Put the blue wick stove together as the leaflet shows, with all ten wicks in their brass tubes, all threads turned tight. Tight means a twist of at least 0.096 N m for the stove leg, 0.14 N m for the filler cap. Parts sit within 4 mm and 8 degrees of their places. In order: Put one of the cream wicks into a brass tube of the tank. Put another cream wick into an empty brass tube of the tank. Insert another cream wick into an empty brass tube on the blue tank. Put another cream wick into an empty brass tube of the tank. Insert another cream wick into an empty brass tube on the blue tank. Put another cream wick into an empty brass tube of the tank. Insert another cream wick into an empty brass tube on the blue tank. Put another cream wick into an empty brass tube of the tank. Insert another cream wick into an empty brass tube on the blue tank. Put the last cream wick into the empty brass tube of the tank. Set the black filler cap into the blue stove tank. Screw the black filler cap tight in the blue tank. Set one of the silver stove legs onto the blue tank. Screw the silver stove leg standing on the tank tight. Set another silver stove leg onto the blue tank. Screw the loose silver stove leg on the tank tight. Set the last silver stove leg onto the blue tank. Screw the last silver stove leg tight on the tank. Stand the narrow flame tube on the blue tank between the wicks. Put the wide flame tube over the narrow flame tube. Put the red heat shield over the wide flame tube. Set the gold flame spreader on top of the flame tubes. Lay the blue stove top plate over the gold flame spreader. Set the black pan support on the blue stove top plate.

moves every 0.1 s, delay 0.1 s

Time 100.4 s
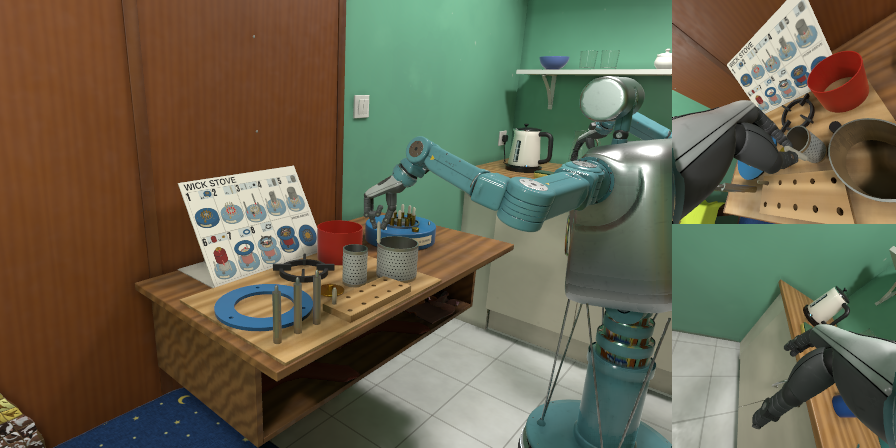C516 R748570727500600500482500598096t515488623i521606624m504606625e805555665 L530587556499600500596501471000t515465624i516443626m507456571e596556491

L521492551
L521493551500501500500
L521493551
L521494551500501500500e480491537
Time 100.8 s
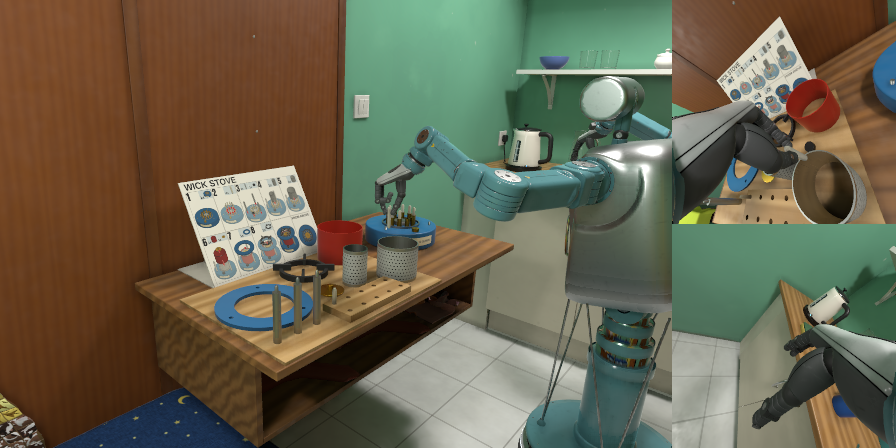C516 R748570727500600500482500598096t515488623i521606624m504606625e805555664 L539583578499600500595501470000t515465624i516443626m507456571e587554503

L521494551e482489539
L521495551501501500500e484490544
L521497551e487490545
L520497551500501500500e490490546
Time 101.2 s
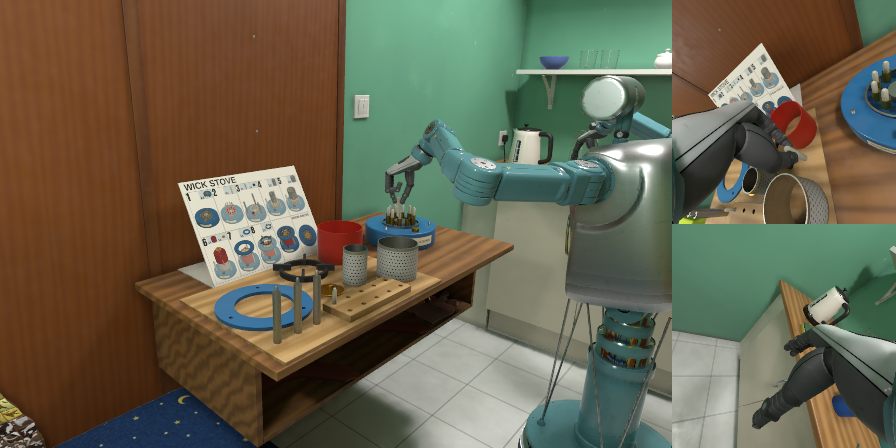C516 R748570727500600500482500598096t515488623i521606624m504606625e805555664 L549581599499600500595501469000t515465624i516443626m507456571e579550520

L521498551
L522501551500501500500
L521502552
L521504550501501501500
